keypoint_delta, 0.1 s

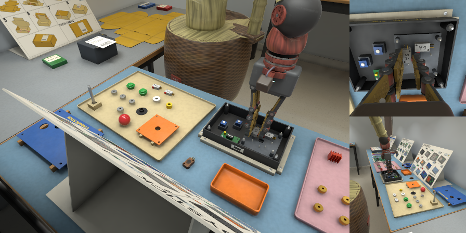R 209 410 411, -5 100 -8, 82 -1 -57, 17. Camera 457, -1 66 75, 100 1 0

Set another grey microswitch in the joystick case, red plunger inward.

R500505500506500495493500504
